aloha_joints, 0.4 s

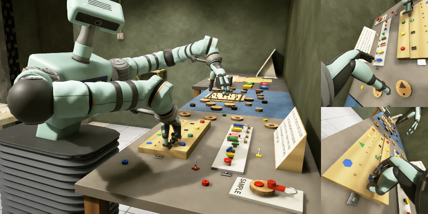R joints 93 73 -68 112 122 -62 -6, 527 -120 818, 0 0 -100, 20 98 0, 6, tips 15 26 90, 15 53 91, 5 36 61. L joints 95 86 -55 101 126 -76 16, 594 251 929, -1 0 -100, -71 70 0, 81, tips 13 10 103, 18 -89 104, 3 -90 105. Torso joints 91. Base. Camera 776 -846 1118, -35 91 -23, 93 37 1
[1.653, 1.498, -0.964, 1.759, 2.206, -1.331, 0.283, 1.00, 0.013, 0.010, 0.103, 0.018, -0.089, 0.104, 0.003, -0.090, 0.105, 1.626, 1.270, -1.180, 1.951, 2.135, -1.074, -0.105, 0.07, 0.015, 0.026, 0.090, 0.015, 0.053, 0.091, 0.005, 0.036, 0.061, 0.091, 0.000, 0.000, 0.000]

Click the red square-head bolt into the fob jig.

[1.652, 1.498, -0.964, 1.759, 2.206, -1.330, 0.282, 1.00, 0.013, 0.010, 0.103, 0.018, -0.089, 0.104, 0.003, -0.090, 0.105, 1.668, 1.283, -1.163, 1.947, 2.191, -1.121, -0.084, 0.07, 0.014, 0.026, 0.090, 0.015, 0.053, 0.091, 0.006, 0.036, 0.062, 0.091, 0.000, 0.000, 0.000]
